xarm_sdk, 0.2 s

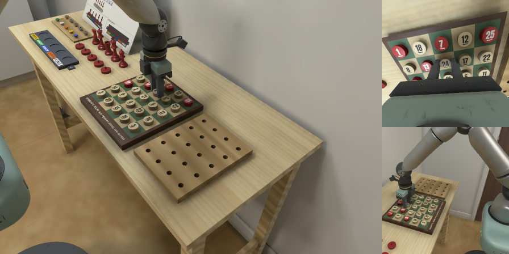R 573 72 35, 0 0 -100, -9 -100 0, 27. Camera 159 -577 588, 48 56 -68, 78 -63 4
arm.set_servo_cartesian([573.4, 72.2, 34.9, 179.9, -0.2, -5.1])
arm.set_gripper_position(209)

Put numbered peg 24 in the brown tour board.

arm.set_servo_cartesian([573.4, 72.2, 34.9, 179.9, -0.2, -5.6])
arm.set_gripper_position(325)
